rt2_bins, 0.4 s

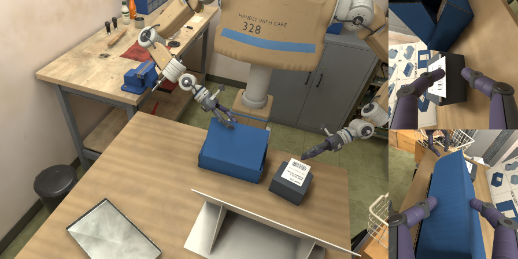R 319 -44 170, 18 87 -47, 94 -1 34, 49, tips 0 -33 146, 0 33 147. L 299 258 79, 52 -74 -44, -51 14 -85, 24, tips 0 21 146, 0 -20 146. Base. Camera 1150 59 887, -70 -22 -68, -33 94 4

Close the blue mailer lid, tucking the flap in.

0 121 125 113 114 80 156 158 128 129 128 128 128 128 128 128 128 128 128 128 206 128 128 128 128 128 128 128 128 128
